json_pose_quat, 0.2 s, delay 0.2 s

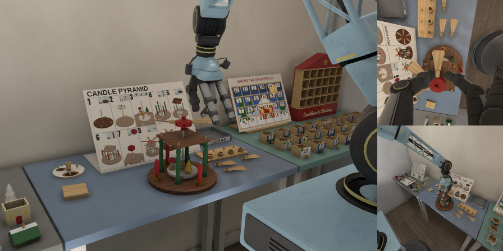R 687 -54 243, 13 -3 -99, -99 1 -13, 22, tips 0 -24 175, 30 123 158, 0 21 178, -30 123 159. Camera -199 604 534, 78 -54 -30, -56 -83 3
{"arm": {"position": [0.687, -0.054, 0.243], "rotation": [0.035, -0.700, 0.711, -0.059], "gripper": 0.022, "thumb": [0.000, -0.024, 0.175], "index": [0.030, 0.123, 0.158], "middle": [0.000, 0.021, 0.178], "ring": [-0.030, 0.123, 0.159]}}

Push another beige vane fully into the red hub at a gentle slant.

{"arm": {"position": [0.665, -0.153, 0.217], "rotation": [0.004, -0.685, 0.729, -0.010], "thumb": [0.000, -0.023, 0.175], "index": [0.030, 0.125, 0.157], "middle": [0.000, 0.022, 0.178], "ring": [-0.030, 0.124, 0.158]}}
